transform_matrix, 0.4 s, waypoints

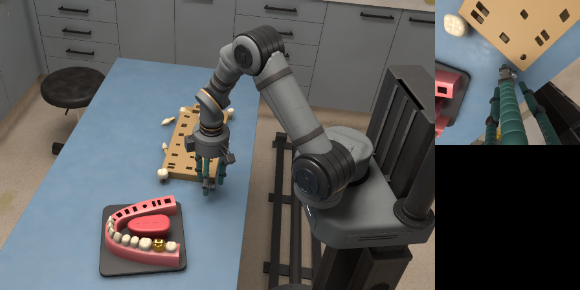R 361 -161 894, -1 0 -100, -33 -94 0, 58. Base. Camera 505 818 1869, -13 -76 -64, -99 12 5
matrix: 0.943 -0.332 -0.006 0.361 -0.332 -0.943 0.004 -0.161 -0.007 -0.001 -1.000 0.894; gripper: 0.058
base: 0.000 0.000 0.000

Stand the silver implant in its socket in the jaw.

matrix: 0.944 -0.330 0.000 0.361 -0.330 -0.944 -0.004 -0.163 0.002 0.004 -1.000 0.871
